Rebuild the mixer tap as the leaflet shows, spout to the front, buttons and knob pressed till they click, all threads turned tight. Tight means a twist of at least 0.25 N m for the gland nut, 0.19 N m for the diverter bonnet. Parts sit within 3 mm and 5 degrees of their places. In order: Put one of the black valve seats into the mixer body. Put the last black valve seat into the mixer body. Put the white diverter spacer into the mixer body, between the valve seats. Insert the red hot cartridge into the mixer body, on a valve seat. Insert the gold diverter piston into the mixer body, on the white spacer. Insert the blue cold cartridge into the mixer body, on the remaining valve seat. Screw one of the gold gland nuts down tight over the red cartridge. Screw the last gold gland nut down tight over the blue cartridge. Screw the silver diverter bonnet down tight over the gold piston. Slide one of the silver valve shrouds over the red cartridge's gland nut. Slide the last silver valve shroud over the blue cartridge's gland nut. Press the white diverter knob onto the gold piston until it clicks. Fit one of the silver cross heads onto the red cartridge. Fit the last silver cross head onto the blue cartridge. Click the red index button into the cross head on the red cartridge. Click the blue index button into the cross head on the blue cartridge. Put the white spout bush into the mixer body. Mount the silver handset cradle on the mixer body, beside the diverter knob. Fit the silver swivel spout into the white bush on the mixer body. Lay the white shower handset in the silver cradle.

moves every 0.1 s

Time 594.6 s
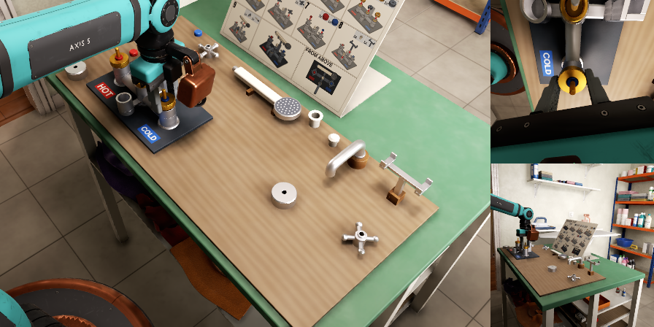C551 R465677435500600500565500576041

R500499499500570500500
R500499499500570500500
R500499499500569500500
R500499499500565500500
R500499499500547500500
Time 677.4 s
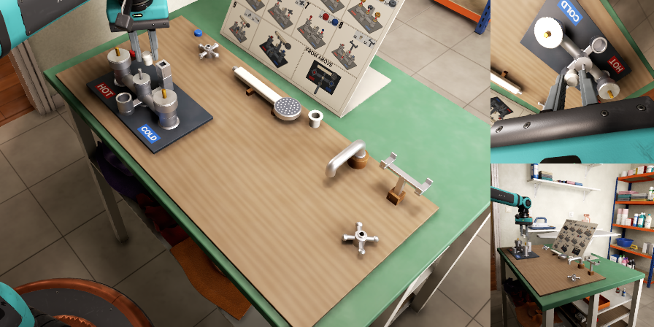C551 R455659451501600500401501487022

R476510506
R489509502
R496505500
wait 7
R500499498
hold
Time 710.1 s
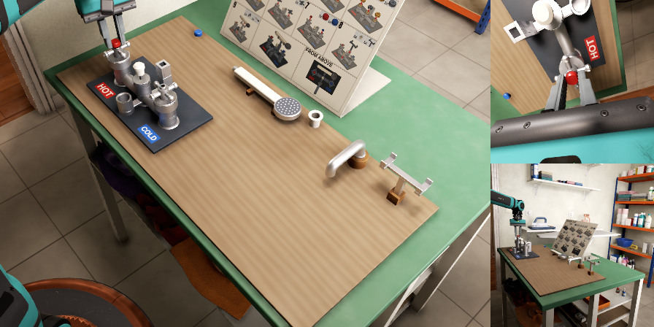C551 R436664469500600500415500448020

R500504498
R500504498
hold
R500502499
R500501499
R500499499
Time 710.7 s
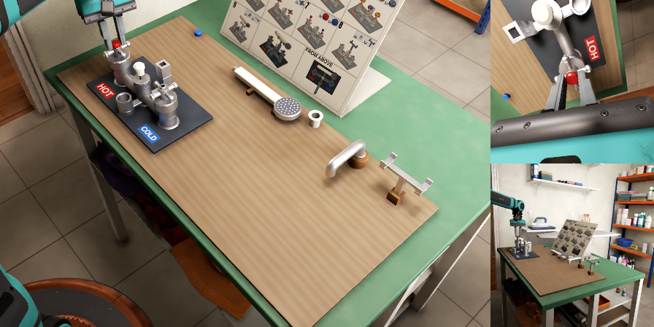C551 R436665469500600500415500448020

R499499498500500500513
hold
R499498498
hold
hold
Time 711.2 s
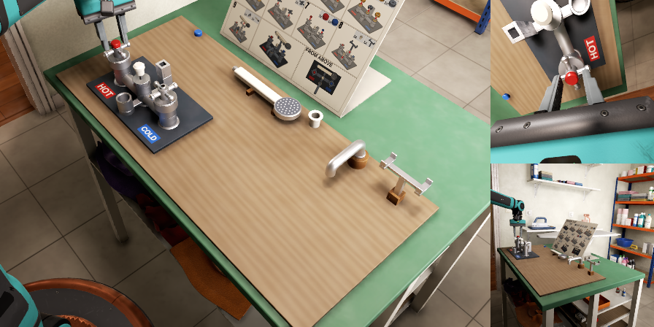C551 R436665469500600500415500448033

hold
R501489500
R503481502
R511476512
R521478524
R532486538
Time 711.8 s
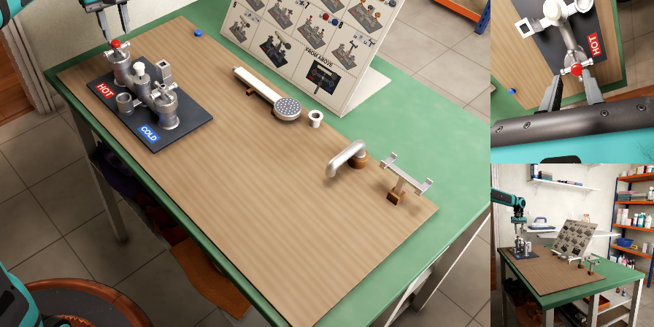C551 R439658472500600500414500448033

R540493547500500500503
R544499552
R546503553
R545507554
R545511553
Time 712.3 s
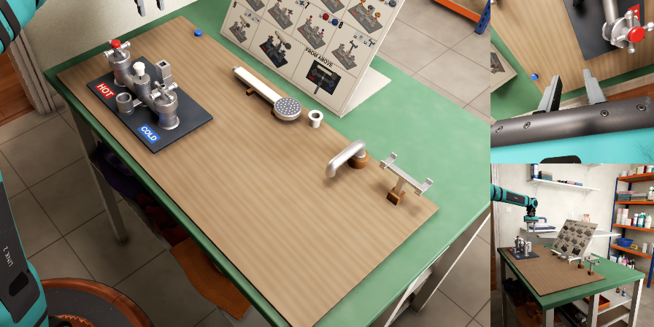C551 R457658492500600500414500448036

R544517552
R543523550
R539533545
R532542538
R523546527
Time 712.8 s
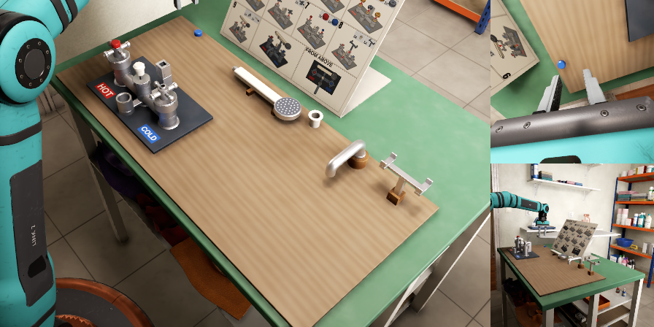C551 R474669512500600500414500448036

R514545516
R507537507
R502527502
R500515499
R500506498500500500500
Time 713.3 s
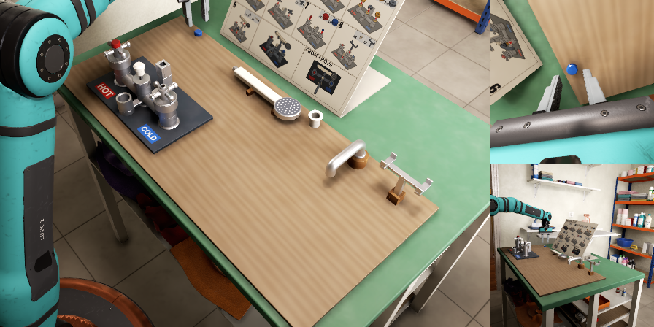C551 R477684517500600500414500448036

hold
R500498499
hold
hold
hold
R500504499
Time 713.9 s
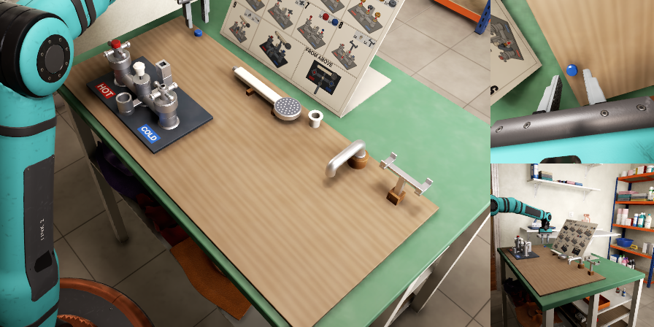C551 R477684517500600500414500448036

R500511500
R500517500
R500519500
R500516499
R500511499
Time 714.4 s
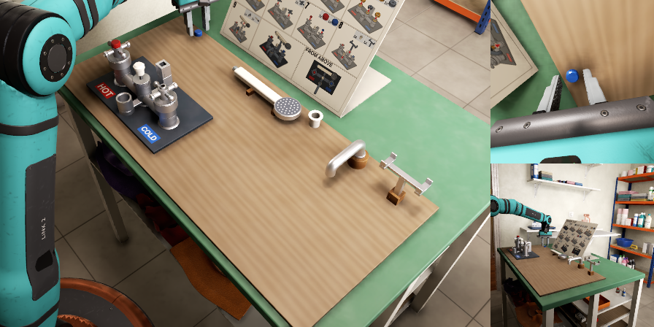C551 R477691517500600500414500448036

R500505499
hold
hold
R500499498500500500474
hold
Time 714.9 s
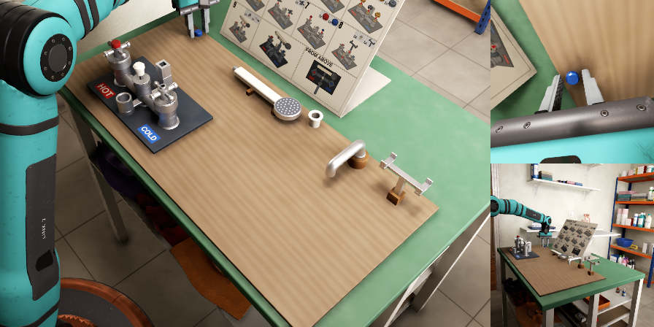C551 R477692517500600500414500448022

hold
hold
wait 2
R499489499
R499478498
R499462493
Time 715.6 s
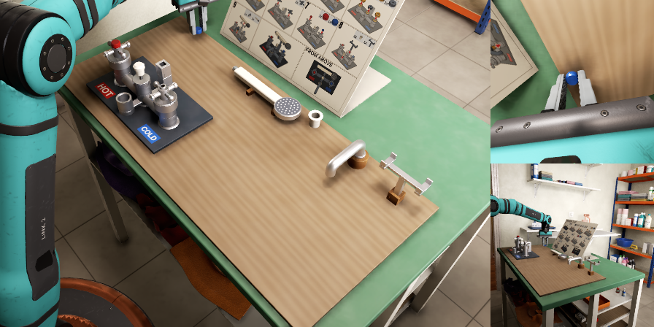C551 R477689517500600500414500448020

R498451485
R497446473
R495447461
R494454451
R493461444
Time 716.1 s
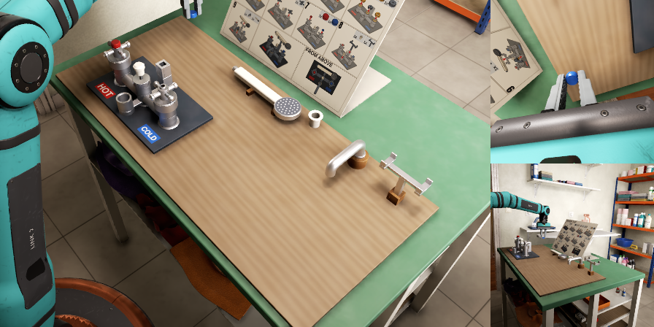C551 R476669504500600500415500448020

R492469438
R492474435
R491479433
R491483433
R491486432
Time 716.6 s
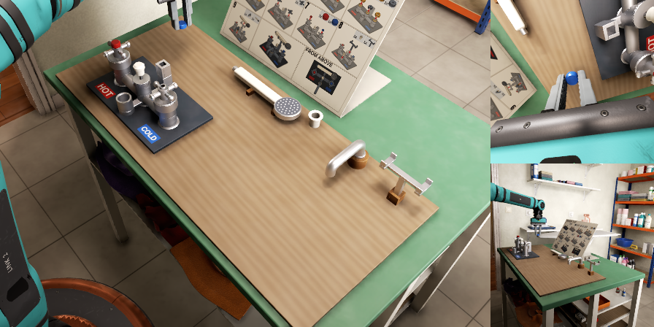C551 R472660478500600500414500448020

R492489431
R491491431
R491493431
R491495432
R491497434
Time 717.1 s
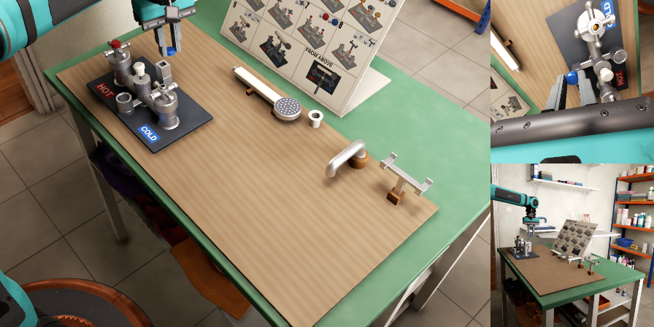C551 R468658451500600500415500448020

R492500441
R494502450
R496507466
R498509479
R498509491
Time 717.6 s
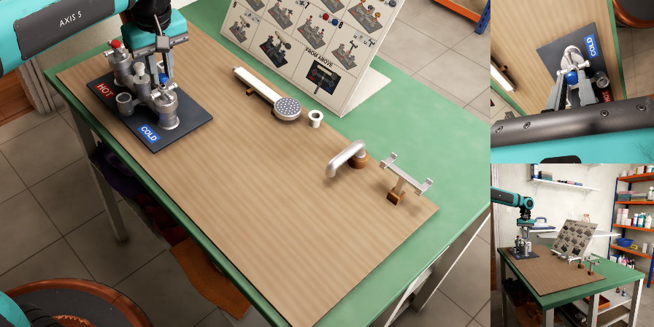C551 R466660435500600500414500448020

hold
hold
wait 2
R500500499
R500502499
R500504499
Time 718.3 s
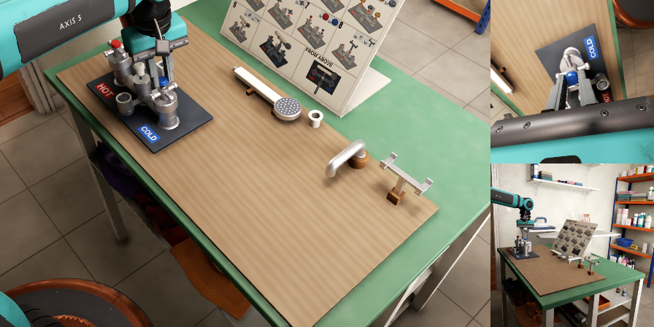C551 R466662434500600500414500448020

R499505499
R499505499
R499504499
hold
R500501499
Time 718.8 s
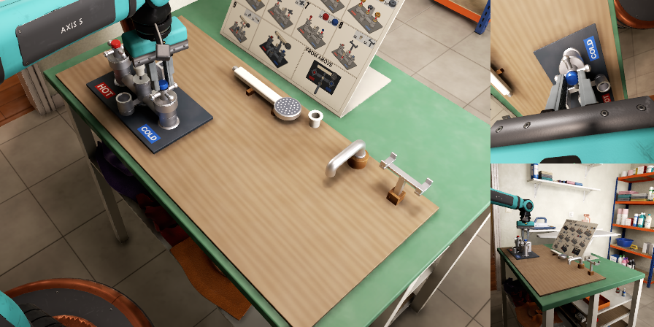C551 R466664434500600500414500448020

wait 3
R499501499
R499502499
R499503499
R500504499
R500506499
R500507499500500500500
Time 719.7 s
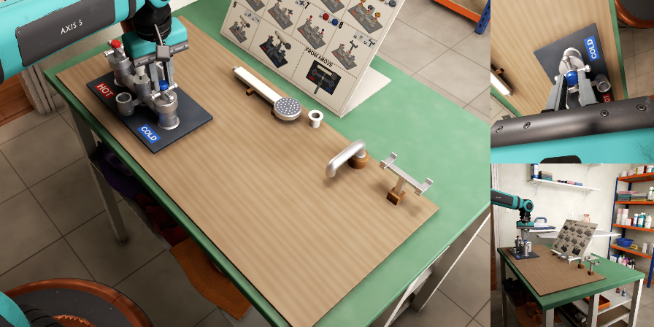C551 R466664434500600500414500448020

hold
hold
R500502499
R500501499
R500500499
R500499499500500500513
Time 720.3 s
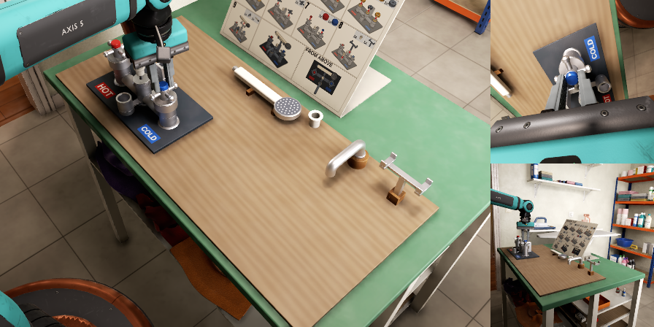C551 R466665435500600500414500448022

hold
R499498499
hold
hold
hold
R501490499
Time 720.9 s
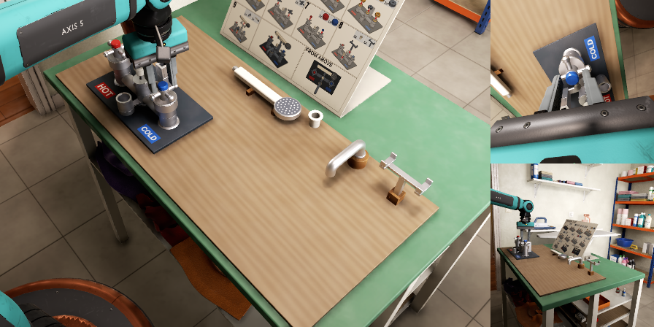C551 R466665435500600500414500448033

R505481499
R518476499
R534478500500500500504
R551486500
R563492501
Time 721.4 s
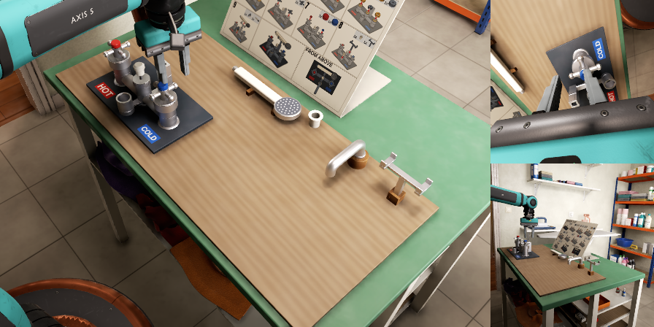C551 R474657435499600500414500448037

R570497500
R572499500500500499505
R573500500
R573502500500500499503
R573504501
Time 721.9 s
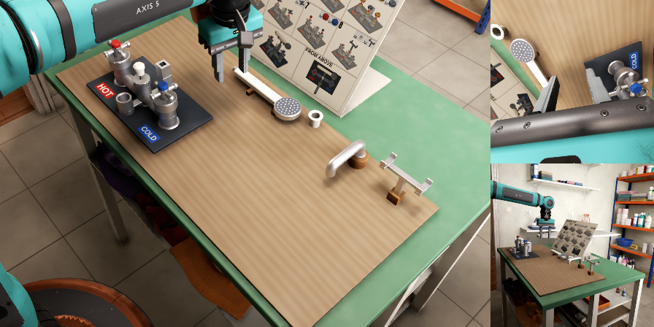C551 R503657435499600500414500448045

R573507501500500499503
R572511501
R571515500
R567523500
R561530500
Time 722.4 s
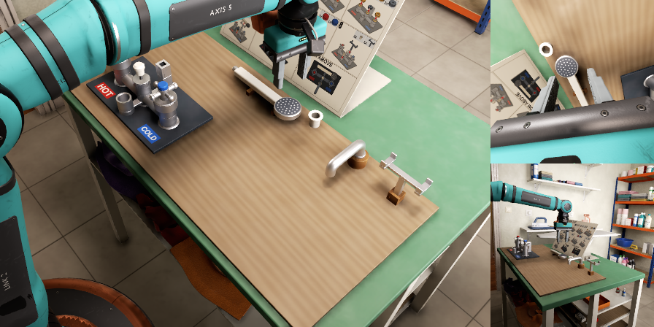C551 R533662435499600500414500448048

R547536501
R532539500
R516534500
R506527499
R502515500
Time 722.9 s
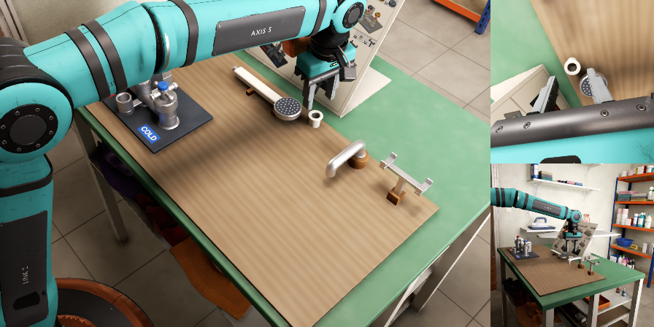C551 R546677435500600500414500448048

hold
R499501500
hold
R499499499
hold
